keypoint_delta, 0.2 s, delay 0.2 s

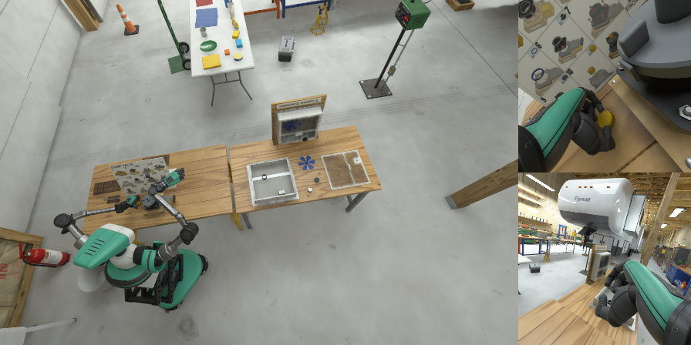R -599 1334 686, 24 73 64, 79 -53 30, 8, tips 18 31 106, 18 64 108, 6 44 74, -9 41 66, -21 39 60. L -1101 1751 624, 0 100 -1, -1 -1 -100, 17, tips 16 -24 107, 17 -67 108, 6 -44 69, -10 -40 62, -21 -40 56. Base. Camera 1757, -6 89 45, 100 7 0

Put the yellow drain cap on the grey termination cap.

R500500500t499500500i499499500m500499500r500500500l500500500 L500496500501500515501500485t501492498i502509497m500500496r500500496l500500498 B500500500
